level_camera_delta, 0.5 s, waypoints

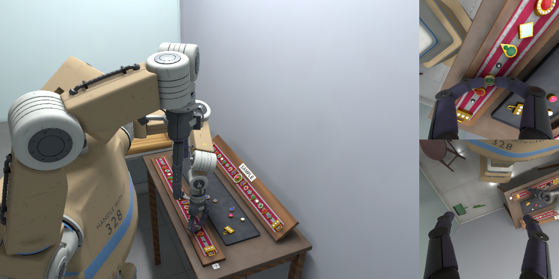R -52 407 593, 0 100 0, 4 0 100, 126, tips 0 -74 146, 0 74 147. L -27 923 957, 0 100 1, 53 0 85, 15, tips 0 16 130, 0 -15 131. Base. Camera 947, 1 49 87, 100 -2 0

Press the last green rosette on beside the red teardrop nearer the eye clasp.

R499500499 L500511499500500500486t500486491i500521486 B500500500
